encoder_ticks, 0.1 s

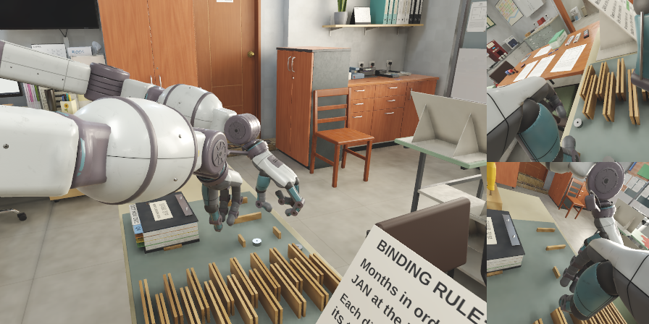R joints 89 20 -102 82 84 -34 3, 712 145 937, -3 6 -100, 48 87 3, 14, tips 21 41 153, 33 75 154, 9 75 154. L joints 73 40 -78 66 83 -38 -12, 861 258 890, 4 -3 -100, -84 54 -5, 22, tips 24 -28 133, 25 -88 135, 8 -54 93. Torso joints 560. Base. Camera 751 -590 1351, 2 94 -34, 100 -2 -2
3060,2276,884,2980,3003,1659,2084,14,21,41,153,33,75,154,9,75,154,2883,2508,1157,2796,2988,1613,1913,22,24,-28,133,25,-88,135,8,-54,93,560,0,0,2048

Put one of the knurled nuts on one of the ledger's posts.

3060,2276,884,2980,3004,1659,2084,14,21,41,153,33,76,154,9,75,154,2873,2436,1190,2673,3066,1604,1746,23,24,-28,133,25,-88,135,9,-55,93,560,0,0,2048
